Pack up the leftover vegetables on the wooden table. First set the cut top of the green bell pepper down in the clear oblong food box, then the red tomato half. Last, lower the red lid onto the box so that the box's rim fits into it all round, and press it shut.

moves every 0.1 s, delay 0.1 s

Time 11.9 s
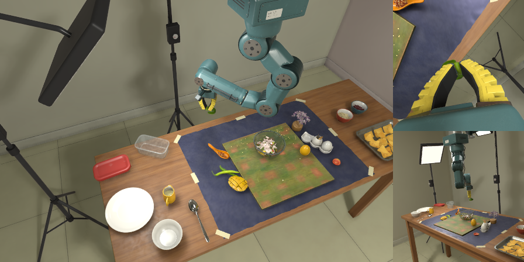C548 R509730493501600501404500528008e571680449

R448503463
R448503463
R448502463
R448502463
R447502463
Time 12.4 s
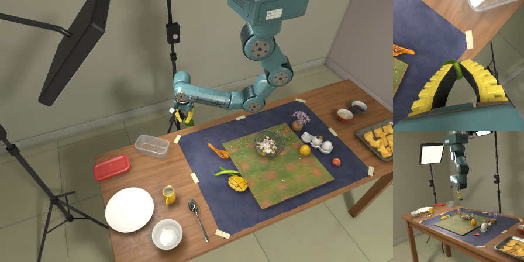C548 R482732473500600501404500528008e557684459

R448503464
R449503464
R452504466
R460508472
R470513479
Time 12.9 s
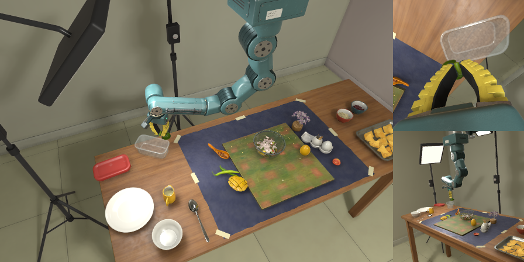C548 R455733454500600500404500528008e532683455

R483515488
R493513495
R499508498
hold
R499500500
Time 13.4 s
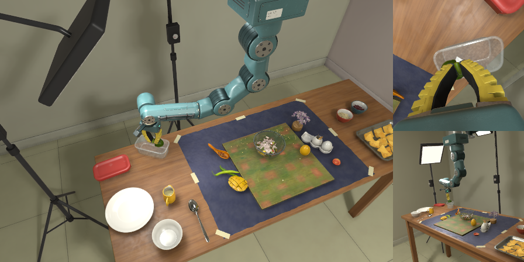C548 R449739450500600500404500528008e524682453

hold
hold
hold
R500504500
R501510500500501500500
R503518500
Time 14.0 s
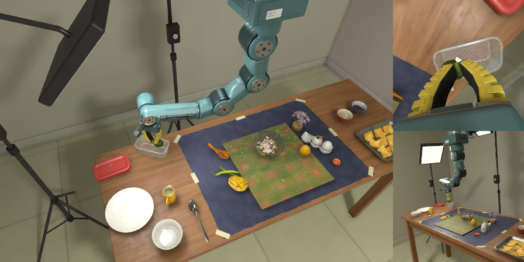C548 R449740450500600500404500528008e524682453

R503524500
R503527500
R501525500
R501520500
R501514500
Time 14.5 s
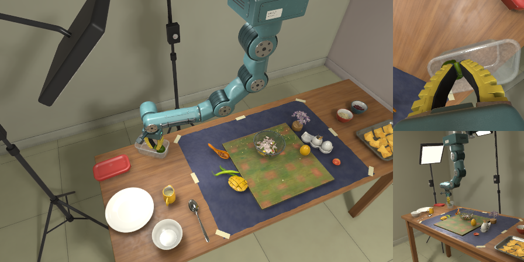C548 R450752450500600500404500529008e524684453

R500510500
R500508500
R500504500
hold
hold
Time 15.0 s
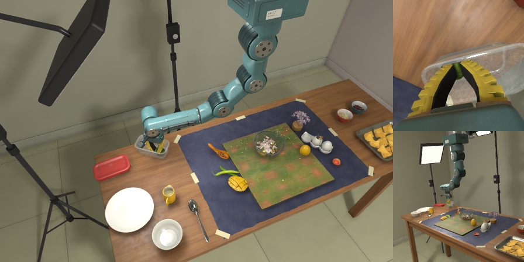C548 R450758450500600500404500529008e524685452

hold
R500500500500500500515
hold
hold
hold
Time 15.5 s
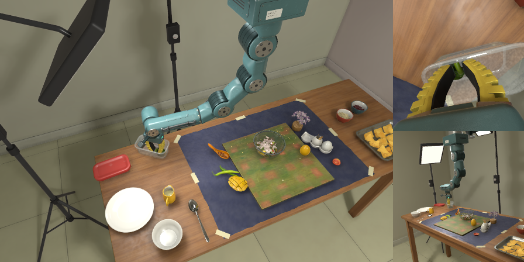C548 R450758450500600500404500529022e524685453

hold
hold
R500494500
R500486500
R500475500
R501465500500500500531
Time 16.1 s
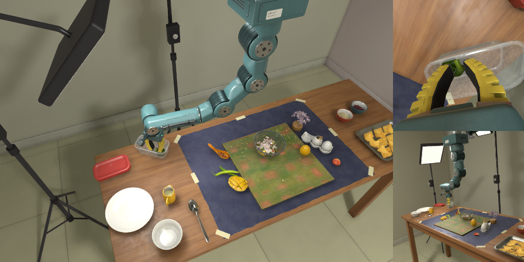C548 R450754450500600500404500529022e524684453

R505456504
R513455510
R529467521500501499500
R543482531
R552494537500502498500
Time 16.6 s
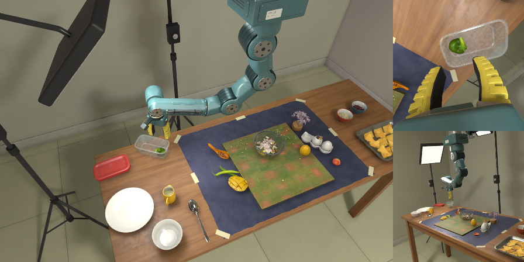C548 R456734454499600500405499530054e532683455

R553499538500502499500
R553501538500502499500
R554501538501502499500
R553501539501502499500
R554501539
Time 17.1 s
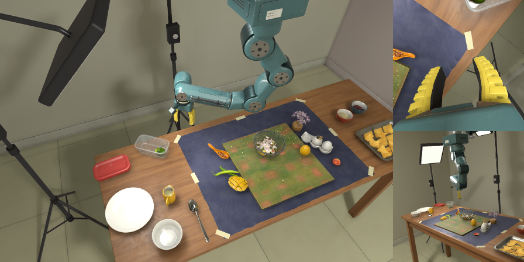C548 R485732475499600499406499533054e558684459

R553501538500502499500
R554501537
R555501537501501499500
R556501535501501499500
R557501532501502499500
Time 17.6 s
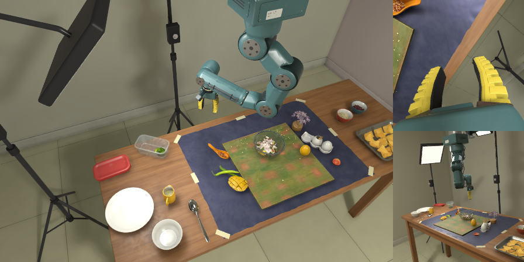C548 R516732497499600499407500535054e571680448

R558501530501502499500
R561501525501502499500
R563500518501502499500
R565501506501502498500
R564501495501503498500
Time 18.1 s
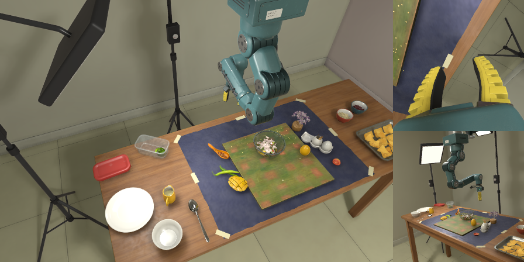C548 R549732510498600499408499539054e559680437

R563501483
R561501476500502498500
R559501470500502498500
R557500467
R555500464500501498500
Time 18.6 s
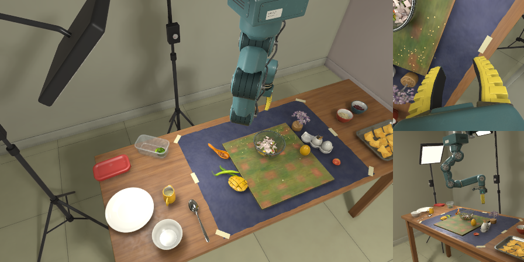C548 R581732499498600500409498542054e543680435

R554501463499502498500
R554501461
R554500461499502499500
R553500460499502499500
R553501460
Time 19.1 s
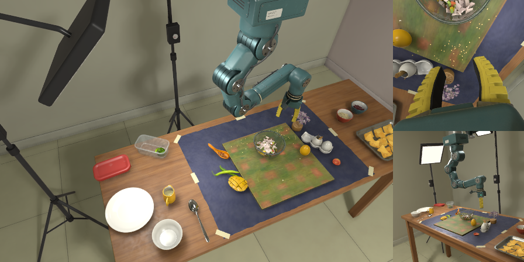C548 R610732479499600501411498545054e540683452

R553501460499502499500
R553500460
R553500460498502499500
R553500460
R553500460499502499500
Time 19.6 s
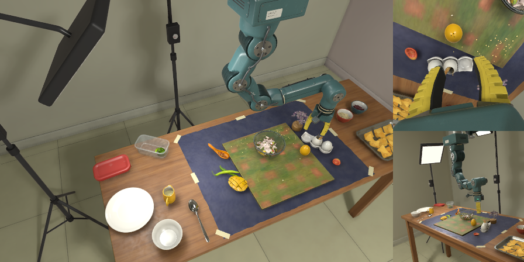C548 R636733460499600501412498547054e562684461

R552501461
R547506465499502499500
R539512470
R526522479
R516528488
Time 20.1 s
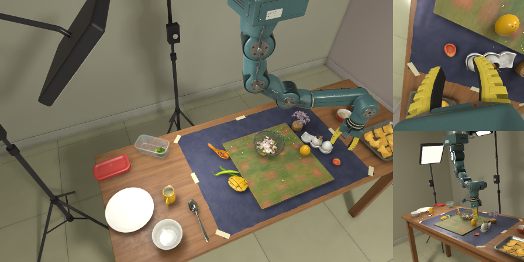C548 R663736440499600501413499550054e589677458

R506525495
R503517498
R500509500
R500503500
hold
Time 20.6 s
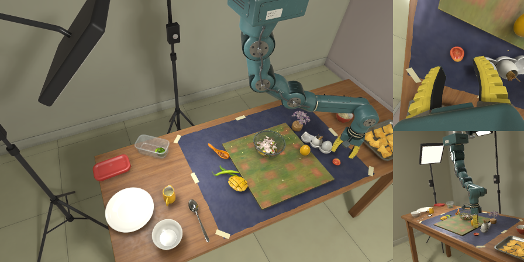C548 R666746438499600500413499550054e595676457

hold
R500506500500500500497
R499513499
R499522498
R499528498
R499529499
